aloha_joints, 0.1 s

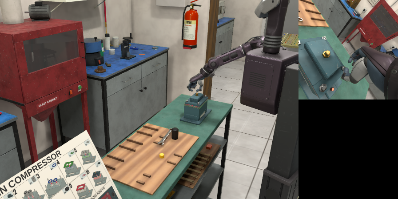R joints 94 50 -121 88 97 -26 -4, 560 -199 132, -1 0 -100, 78 62 -1, 9, tips 15 24 91, 15 55 91, 5 37 62, -9 34 55, -18 33 50. Torso joints 777. Base. Camera -451 1106 775, 67 -63 -39, -68 -73 0
[1.645, 0.874, -2.105, 1.540, 1.694, -0.457, -0.077, 0.11, 0.015, 0.024, 0.091, 0.015, 0.055, 0.091, 0.005, 0.037, 0.062, -0.009, 0.034, 0.055, -0.018, 0.033, 0.050, 0.777, 0.000, 0.000, 0.000]

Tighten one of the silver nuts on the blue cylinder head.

[1.571, 0.880, -1.986, 1.470, 1.883, -0.549, -0.424, 0.12, 0.015, 0.024, 0.091, 0.015, 0.055, 0.091, 0.005, 0.037, 0.062, -0.009, 0.034, 0.055, -0.018, 0.033, 0.049, 0.777, 0.000, 0.000, 0.000]
